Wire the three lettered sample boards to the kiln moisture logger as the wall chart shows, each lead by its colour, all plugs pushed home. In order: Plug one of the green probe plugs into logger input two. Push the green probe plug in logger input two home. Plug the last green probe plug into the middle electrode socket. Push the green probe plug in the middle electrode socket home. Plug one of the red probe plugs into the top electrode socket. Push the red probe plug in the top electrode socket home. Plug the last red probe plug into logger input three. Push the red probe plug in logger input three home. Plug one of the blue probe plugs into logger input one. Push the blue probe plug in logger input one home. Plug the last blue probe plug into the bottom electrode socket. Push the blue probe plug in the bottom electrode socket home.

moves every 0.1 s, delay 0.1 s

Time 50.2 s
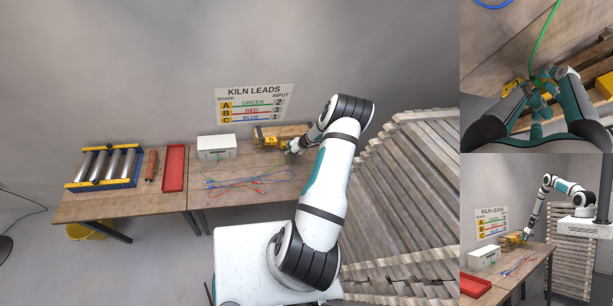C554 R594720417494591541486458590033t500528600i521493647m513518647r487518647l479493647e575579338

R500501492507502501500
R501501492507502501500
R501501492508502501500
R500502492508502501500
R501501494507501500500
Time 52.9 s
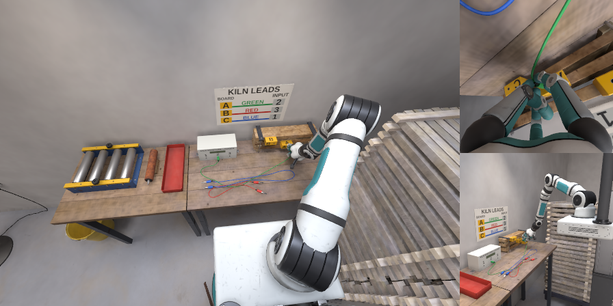C554 R594721415494582557491443582033t500528600i508495647m513518647r487518647l490496647e578579337

R498497510
R498498511
R499498512i501505500l503506500
R499500511i500507500l504509499
R499499508i500509499l504511499
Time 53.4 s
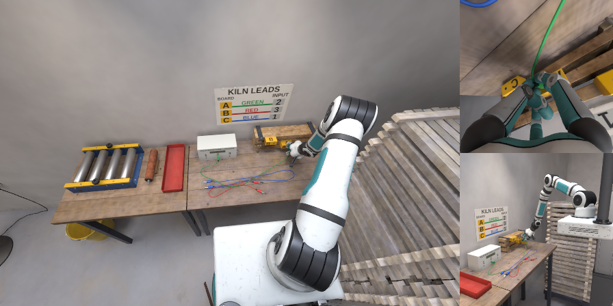C554 R594721418494582557491443582033t500528600i508495647m513518647r487518647l491495647e577580338

Ri498511497l505513496
Ri496513495l506513494
Ri494513494l502512496
R498498505
R498497501
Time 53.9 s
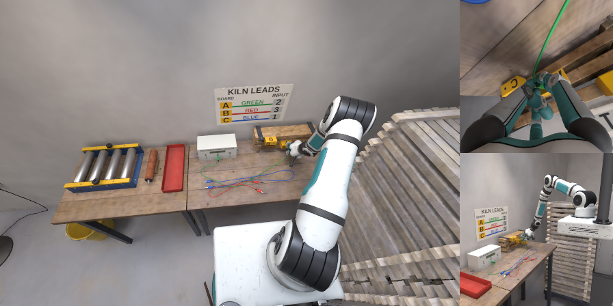C554 R594721419494582556491443582033t500528600i510498647m513518647r487518647l492497648e577581339

R499497497
R500497497
Ri498494500l503496498
Ri497489500l504491498
Rr501500500l503490498
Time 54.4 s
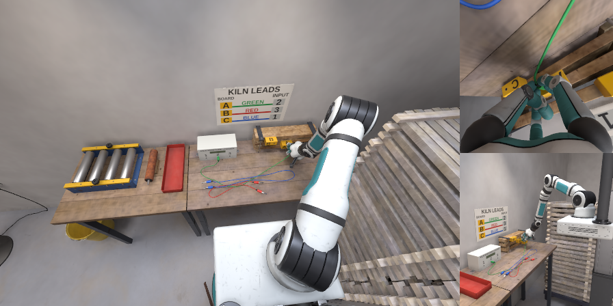C554 R594721417494582557490443582033t500528600i509502646m513518647r486518647l490501648e577580337

Ri495490499l506491497
Ri493494498l507496496
Ri505492500m502503500r497503500l495495500
Ri505495501l493500501
Ri506497501l491504501
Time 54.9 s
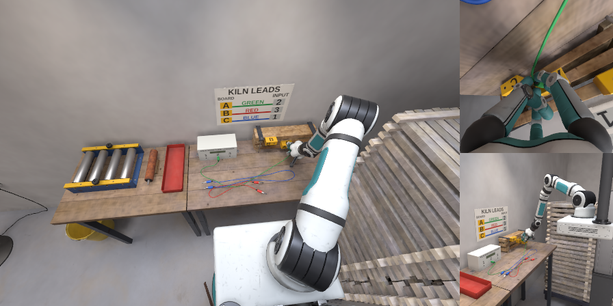C554 R594721417494582557490442581033t500528600i509493648m513518647r487519647l491489646e577580337

Ri507502500l493505501
Ri505504500l497504500
Ri503504499
Rl500501499
Ri500501499
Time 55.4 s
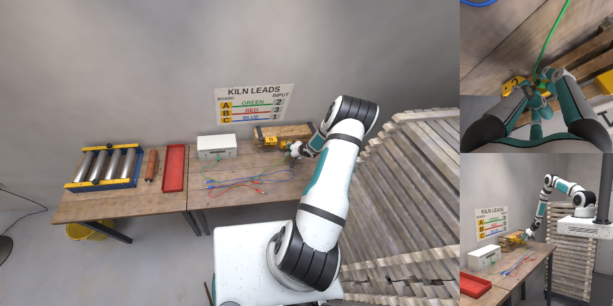C554 R594721417494582557490443581038t500528600i517494648m515521647r484521647l483494647e577580337

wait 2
R500492492
R500486484500501501500
R498483478500506502500
R494485475501511504500
R489488476501515505500
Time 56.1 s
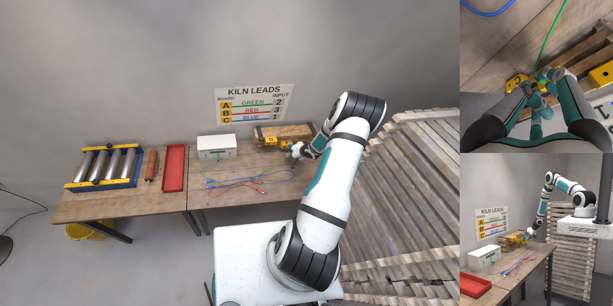C554 R594716411495582557495442582038t500528600i517494647m515521647r484521647l483494646e577574334

R486493478501518504500
R483497480500519503500
R481500481499519502500
R481501483499518501500
R482502484499517499500
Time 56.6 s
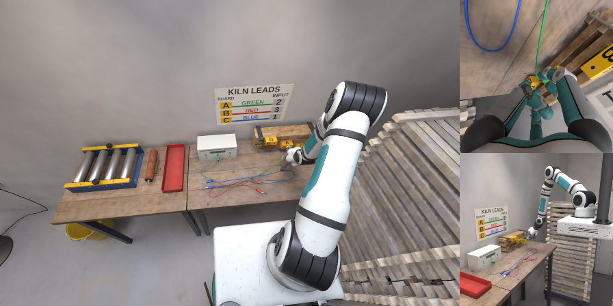C554 R586713400508581558525442578038t500528600i517494647m515521647r484521647l483494646e569566333

R482503485498518498500
R482503485498518498500
R482503485497518498500
R482503485497519498500
R482502485497519498500
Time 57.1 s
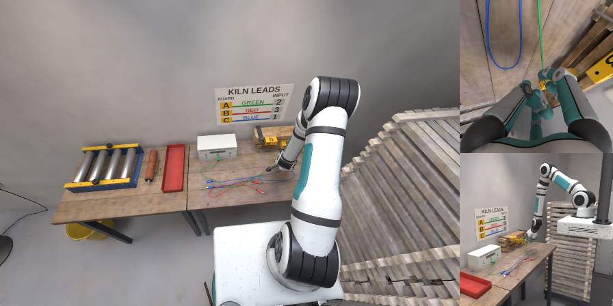C554 R577715392528583549547444568038t500528600i517494647m515521647r484521647l483494646e555565336

R482503485498519498500
R483503486498520499500
R484503487498520500500
R485503487499519501500
R485503487499519501500
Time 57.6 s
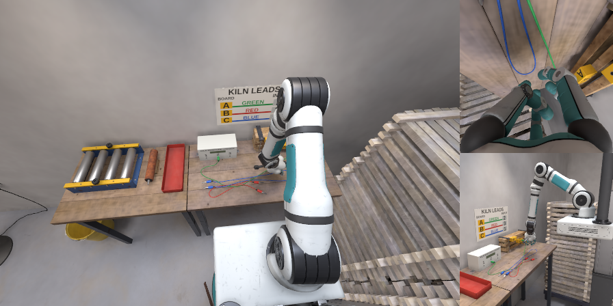C554 R568717384545583532567445549038t500528600i517494647m515521647r484521647l483494646e541566338

R486502488499520501500
R486502488500519502500
R486503487501519503500
R487502488501519503500
R487502488500519503500
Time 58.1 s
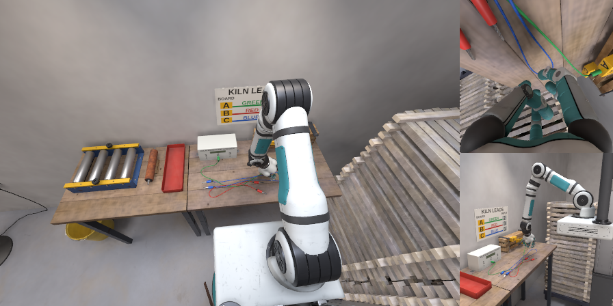C554 R560719377550585515582447522038t500528600i517494647m515521647r484521647l483494646e533568338

R487503488500519503500
R486503488501519503500
R486502488501519503500
R486502487500519503500
R486503486500519503500
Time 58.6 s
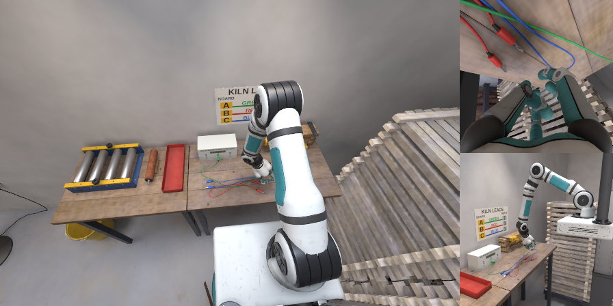C554 R552720370548588498587452490038t500528600i517494647m515521647r484521647l483494646e528569338

R485503486500519503500
R483503485500518503500
R483503485499516503500
R485503486499514502500
R491502491499509501500
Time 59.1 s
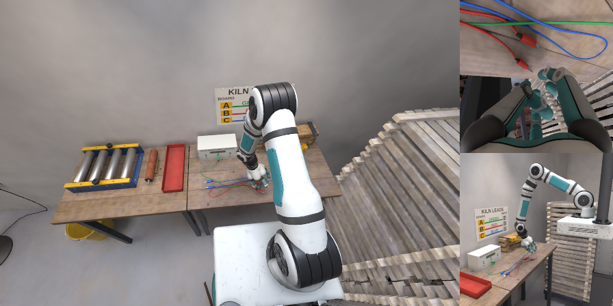C554 R542722362541590482581456462038t500528600i517494647m515521647r484521647l483494646e525571338

R497500496
hold
hold
hold
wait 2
R502499499
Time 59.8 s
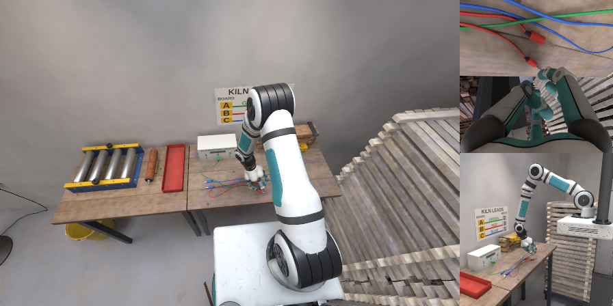C554 R540723360538590478578456456038t500528600i517494647m515521647r484521647l483494646e525571339

hold
R502499500
hold
hold
R501509498500498500500
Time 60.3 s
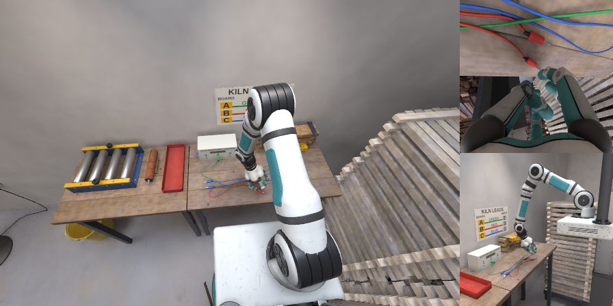C554 R540723360538590478578456456038t500528600i517494647m515521647r484521647l483494646e525571339

R502519498500496500500
R502526498500495501500
R501528498500495501500
R501524498
R501516499501499500500
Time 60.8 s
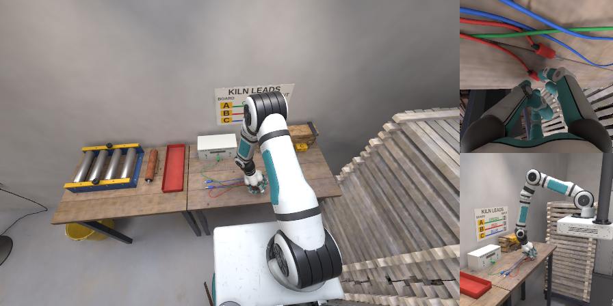C554 R540735360539590481581456462038t500528600i517494647m515521647r484521647l483494646e523580343

R501507499
hold
Ri502498501l499498501
Ri502496501l498497502
Ri503495502l497496503
Ri503494502l497495503
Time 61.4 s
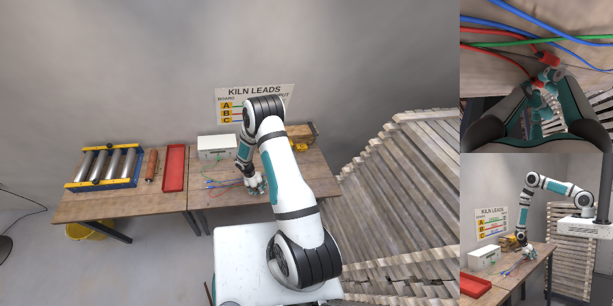C554 R540737360540590482581456462038t500528600i517495646m515521647r484521647l484495646e523583344

Ri504493503l495494504
R501502499i504492503l494494504
Ri493502500l507502500
Ri486504492l514505492
Rl513504492
Ri492501494l509500494
Ri493499496l508498496
